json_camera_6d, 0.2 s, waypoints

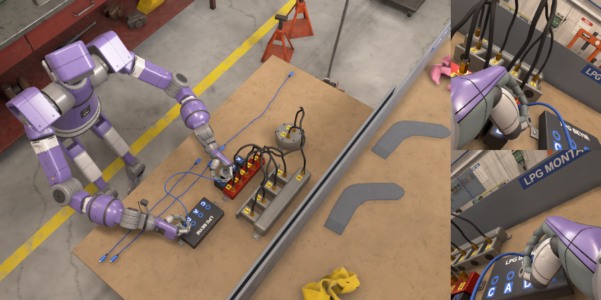R -143 277 1688, 74 -20 65, 58 68 -46, 0, tips 17 37 106, 20 53 108, 7 45 62, -10 44 56. L -20 134 1775, -16 98 -9, -98 -15 13, 0, tips 17 -39 104, 19 -53 108, 6 -45 62, -10 -43 55. Base. Camera 1639, -3 -55 -84
{"right": {"position": [-0.143, 0.277, 1.688], "rotation": [0.347, -0.710, -0.612, 0.579, 0.676, -0.456], "gripper": 0.000, "thumb": [0.017, 0.037, 0.106], "index": [0.020, 0.053, 0.108], "middle": [0.007, 0.045, 0.062], "ring": [-0.010, 0.044, 0.056]}, "left": {"position": [-0.020, 0.134, 1.775], "rotation": [-0.113, -0.107, -0.988, -0.981, -0.148, 0.129], "gripper": 0.000, "thumb": [0.017, -0.039, 0.104], "index": [0.019, -0.053, 0.108], "middle": [0.006, -0.045, 0.062], "ring": [-0.010, -0.043, 0.055]}, "base": [0.000, 0.000, 0.000]}

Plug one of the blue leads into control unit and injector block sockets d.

{"right": {"position": [-0.117, 0.260, 1.695], "rotation": [0.313, -0.703, -0.639, 0.578, 0.675, -0.459], "gripper": 0.000, "thumb": [0.019, 0.048, 0.101], "index": [0.021, 0.043, 0.102], "middle": [0.007, 0.045, 0.062], "ring": [-0.010, 0.044, 0.055]}, "left": {"position": [-0.015, 0.136, 1.774], "rotation": [-0.094, -0.149, -0.984, -0.985, -0.132, 0.114], "gripper": 0.000, "thumb": [0.021, -0.058, 0.092], "index": [0.024, -0.033, 0.093], "middle": [0.006, -0.045, 0.063], "ring": [-0.010, -0.043, 0.056]}, "base": [0.000, 0.000, 0.000]}
